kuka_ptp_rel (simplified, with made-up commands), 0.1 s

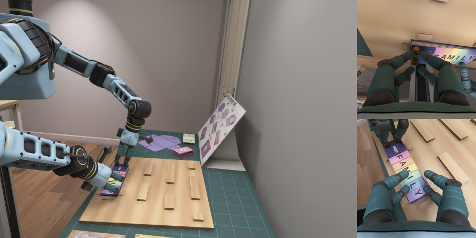R joints -60 63 -5 130 -1 -12 126, 277 -217 45, 57 45 -69, 58 -81 -5, 29, tips 19 -22 131, 19 23 131, -19 23 131, -19 -23 131. L joints 66 -9 -100 64 -95 85 -34, 337 -92 60, -28 10 -95, -33 -94 0, 8, tips 18 11 131, 19 -13 131, -19 -11 131, -19 11 131. Torso joints 784. Base. Camera 152 -887 481, 45 84 -29, 89 -45 7

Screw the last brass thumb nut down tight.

R: GRIP(28.8)
L: PTP_REL {A1 0.89, A2 -1.75, A3 -2.00, A4 -0.39, A5 -1.19, A6 0.65, A7 -10.52}
L: GRIP(5.3)
